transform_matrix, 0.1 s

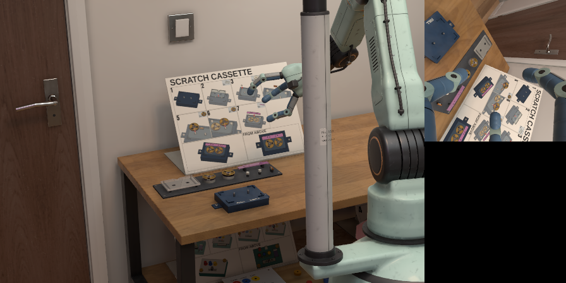R 511 114 264, 33 72 -61, 76 18 62, 85, tips 0 -51 147, 44 25 146, -43 25 146. Camera -1219 729 879, 90 -24 -37, -27 -96 -2
matrix: -0.556 0.763 0.329 0.511 0.668 0.175 0.723 0.114 0.494 0.622 -0.607 0.264; gripper: 0.085; thumb: 0.000 -0.051 0.147; index: 0.044 0.025 0.146; middle: -0.043 0.025 0.146

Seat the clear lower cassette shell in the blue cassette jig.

matrix: -0.605 0.748 0.272 0.527 0.669 0.292 0.684 0.159 0.432 0.596 -0.677 0.247; middle: -0.044 0.025 0.146
